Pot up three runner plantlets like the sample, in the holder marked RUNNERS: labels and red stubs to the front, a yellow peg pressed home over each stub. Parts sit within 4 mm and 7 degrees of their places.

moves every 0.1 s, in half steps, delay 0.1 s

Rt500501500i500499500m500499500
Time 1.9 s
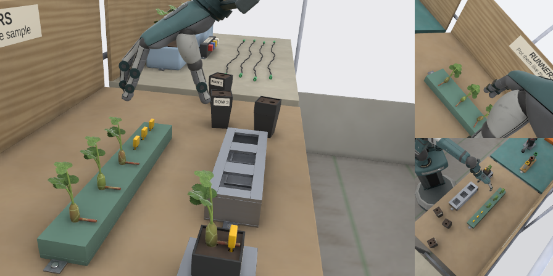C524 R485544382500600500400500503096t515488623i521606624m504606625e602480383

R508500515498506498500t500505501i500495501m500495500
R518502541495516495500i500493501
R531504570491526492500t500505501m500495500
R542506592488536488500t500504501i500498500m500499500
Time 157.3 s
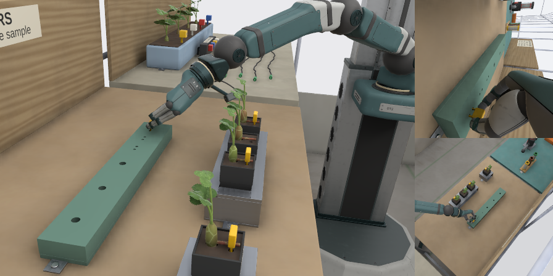C524 R473581444429567520473501404007t515531624i516562625m506544573e590523505

R500460500m500500497
R506452503i501490497m500500497
R517454509i501489497m500500497
R543458519
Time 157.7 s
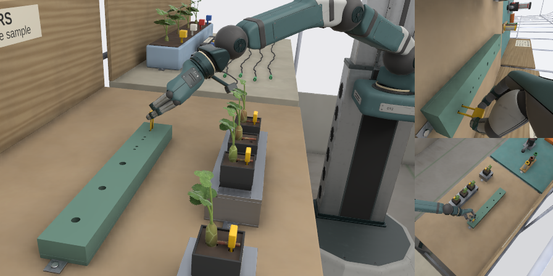C524 R473575444429567520473501404007t515531624i516562625m506544569e591521506

R572462532498500498500i501490497m500500497
R593462541
R600460545499500496500m500500497
R602460545499500496500
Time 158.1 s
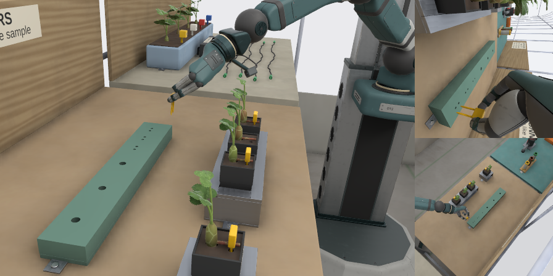C524 R487565451429568520473500404007t515531624i515561625m506544566e603501511

R602460545
R602460547499500496500m500501498
R602460547
R602460545499500496500
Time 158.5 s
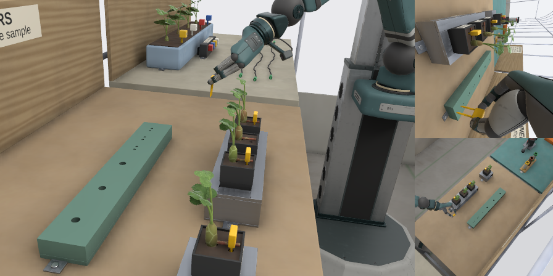C524 R509556460430569518474499404007t515531624i515561625m506545563e621483521

R597462542
R583466538501500496500
R566474531501500496500
R538486518
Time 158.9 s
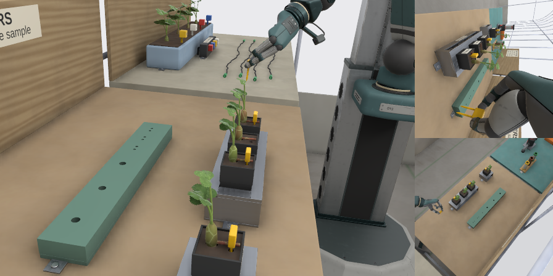C524 R530548469431570517474498403007t515531624i515561625m506545562e639474532

hold
hold
R498500500500500500500
hold
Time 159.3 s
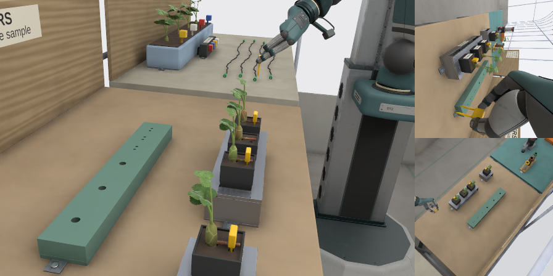C524 R535547471432571517474499403007t515531624i515561625m506545562e644473535

hold
R500500498 B501500500
B507500501
B519500505
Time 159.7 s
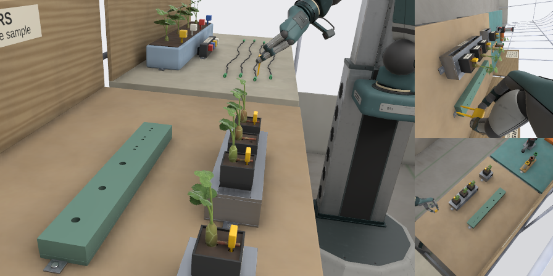C524 R535546471432571517474498403007t515531624i515561625m506545562e644473535

B534500509
B546501513
B554501516
B559501516
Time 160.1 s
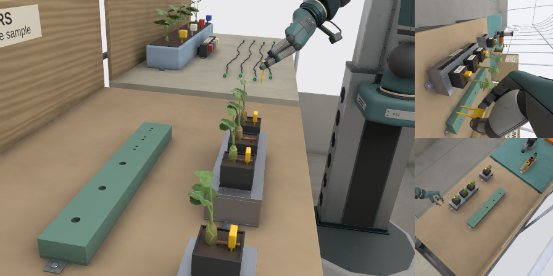C524 R535546451431571515477498403007t515531624i515561625m506545562e643473521

B561501516
B559501516
B554501514
B545501511
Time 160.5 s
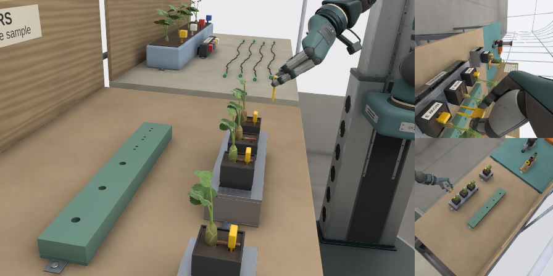C524 R536547420430571512482499402007t515531624i515561625m506545562e640473495

B533500508
B520500505
hold
hold
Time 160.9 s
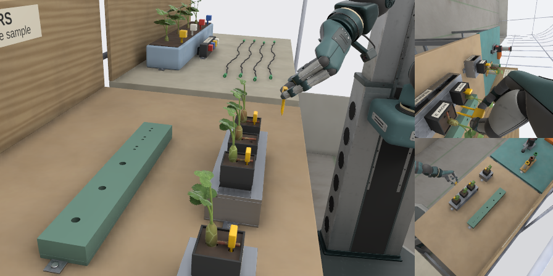C524 R537547405430571510484499401007t515531624i515561625m506545562e640473479

hold
hold
hold
hold
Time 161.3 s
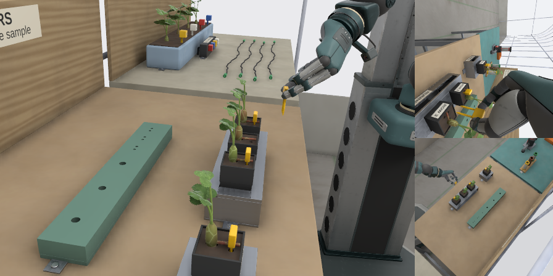C524 R537546405430571510484499401007t515531624i515561625m506545562e640473479

R488516496
R475536492500502500500
R461546492498504500500
R454546495498506500500
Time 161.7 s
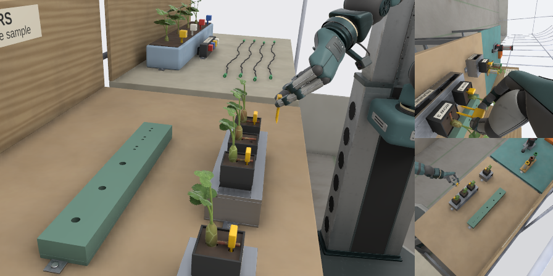C524 R534551404430571511483498401007t515531624i515561625m506545562e637473477

R453534501500506500500
R459518503500504500500
R475506502
R492500501
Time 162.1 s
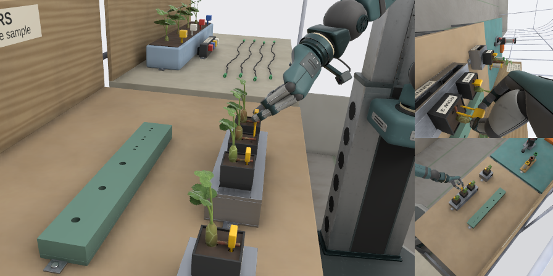C524 R525558404431571513479498402007t515531624i515561625m506545562e628477472

R500500502500500500500
hold
hold
R500506498
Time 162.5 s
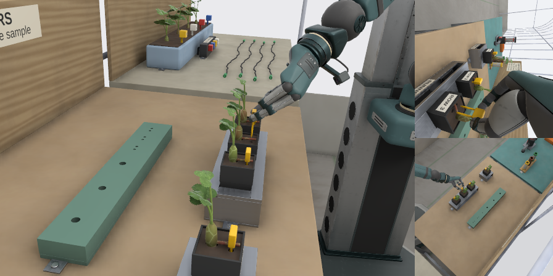C524 R524558404431571513479498402007t515531624i515561625m506545562e627477471

R500514498502498498500t502510497
R500516500
R500514500
R500514500
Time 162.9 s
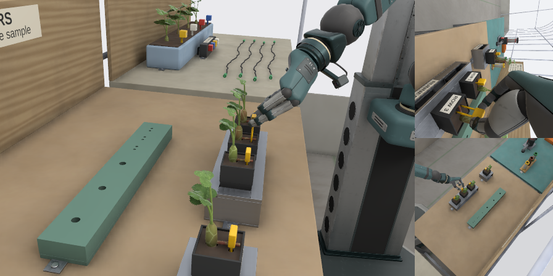C524 R524560404431571514480499402007t516531624i515561625m506545562e626477471

R500514500
R500510500
hold
hold
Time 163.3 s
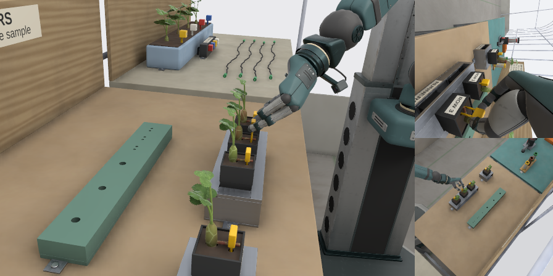C524 R524562404431572514480499402007t516531624i515561625m506545562e625478470

hold
Rt500505499i501495499
Rt499500500i500499500
Rt500498500i500502500
Rt501496500i500504500
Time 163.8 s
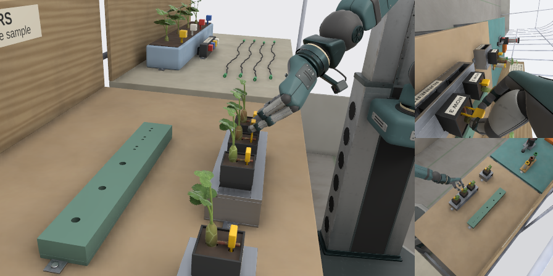C524 R524563404432572514480499402008t516531624i515562626m506545562e625478470

Rt501494500i500507500m500500502
Rt500495500m500497504
Rt499498500i500503499m500500507
Rm500500506
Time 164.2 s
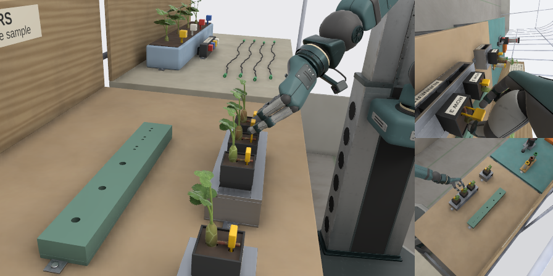C524 R524563404432572514480499402017t516525624i515569626m506543565e625478470

Rm500500506
Rm500499505
hold
hold
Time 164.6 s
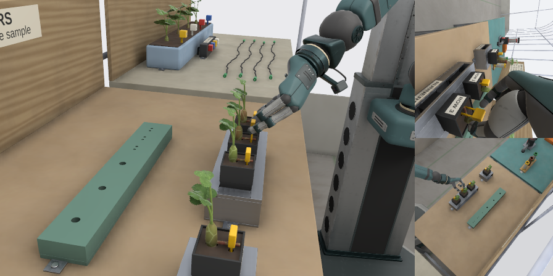C524 R524563404432572514480499402017t515525624i515569625m506543573e625478470

R500484500
R500470502500500498500t500504500i500497500
R501472504504504490500
R503484507505506483500t500504500
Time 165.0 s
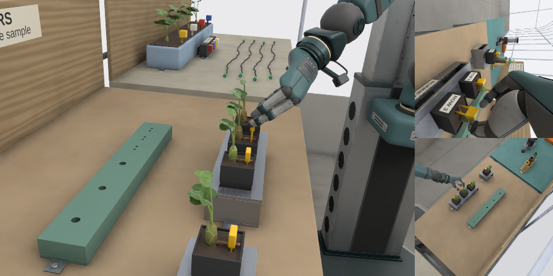C524 R524559404433572515479500402014t516527624i515568625m506543573e627477471

R501492504t500503500i500497500
R500496500501502496500t500503500
R500500500t500503500i500497500
Rt500503500i500497500
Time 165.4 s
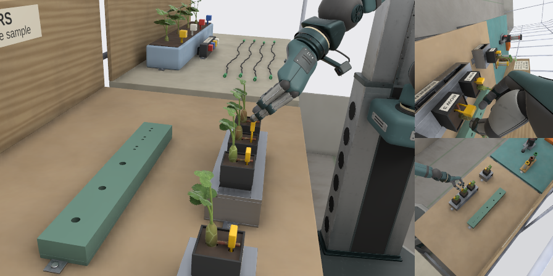C524 R525557405438577517477503403009t516531624i516565625m506543573e627477471

Rt500503500i500497500
Rt499503500i500497500
Rt499503500i500497500
Rt499503500i500497500
